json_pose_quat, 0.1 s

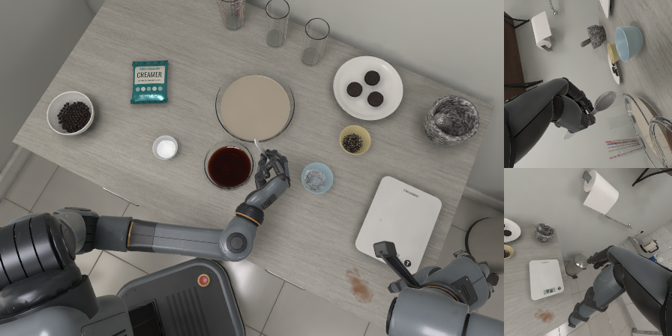R 619 3 406, 0 0 -100, 100 0 0, 96, tips 17 -13 122, 29 106 123, 6 107 125, -18 107 121. L 466 332 161, 15 95 -26, -97 10 -21, 0, tips 17 -40 123, 24 -55 124, 6 -53 123, -14 -43 57. Camera 364 108 1053, 6 23 -97, 95 -32 -1
{"right": {"position": [0.619, 0.003, 0.406], "rotation": [0.000, 0.707, 0.707, 0.000], "gripper": 0.096, "thumb": [0.017, -0.013, 0.122], "index": [0.029, 0.106, 0.123], "middle": [0.006, 0.107, 0.125], "ring": [-0.018, 0.107, 0.121]}, "left": {"position": [0.466, 0.332, 0.161], "rotation": [0.504, -0.576, 0.545, 0.342], "gripper": 0.000, "thumb": [0.017, -0.040, 0.123], "index": [0.024, -0.055, 0.124], "middle": [0.006, -0.053, 0.123], "ring": [-0.014, -0.043, 0.057]}}

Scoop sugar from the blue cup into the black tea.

{"left": {"position": [0.514, 0.313, 0.157], "rotation": [0.477, -0.582, 0.559, 0.348], "thumb": [0.018, -0.052, 0.119], "index": [0.024, -0.049, 0.122], "middle": [0.006, -0.047, 0.119], "ring": [-0.013, -0.042, 0.057]}}
